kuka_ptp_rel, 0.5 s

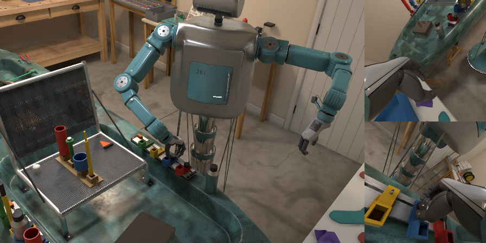R joints 45 30 -74 85 89 -74 -91, 317 -104 30, 1 0 -100, -71 70 0, 30, tips 16 25 124, 24 69 125, 6 69 125. L joints 54 88 -58 104 96 -68 -26, 364 459 247, -24 20 -95, -73 61 31, 40, tips 15 -19 124, 24 -74 125, 6 -74 126. Torso joints 467. Base. Camera 1553 144 1066, -82 -15 -55, -22 97 6

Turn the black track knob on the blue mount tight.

R: PTP_REL {A1 6.81, A2 -11.98, A3 -8.53, A4 -10.46, A5 -3.37, A6 -18.52, A7 -31.04}
R: GRIP(23.9)
R: SET_index({index_x 0.1, index_y -7.2, index_z 0.1})
R: SET_middle({middle_x 0.0, middle_y -6.6, middle_z 0.6})
L: PTP_REL {A1 0.05, A2 0.10, A3 0.03, A4 0.40, A5 -0.13, A6 -0.02, A7 0.35}
L: GRIP(39.7)
